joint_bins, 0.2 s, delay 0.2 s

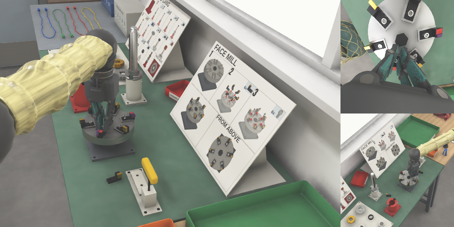R joints 118 30 68 97 113 81 2, 758 -62 112, 0 0 -100, 85 -53 0, 9. Torso joints 474. Camera 570 -916 700, 35 76 -54, 92 -39 5

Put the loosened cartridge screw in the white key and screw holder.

129 128 128 128 129 129 128 0 128
